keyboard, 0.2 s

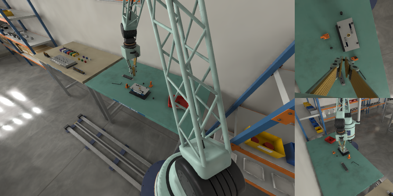R -125 546 786, -1 100 2, -83 0 -56, 9. Base. Head -21 48. Camera 686, 0 74 67, 100 0 0

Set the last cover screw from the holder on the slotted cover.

> d23 f7 s28 x2
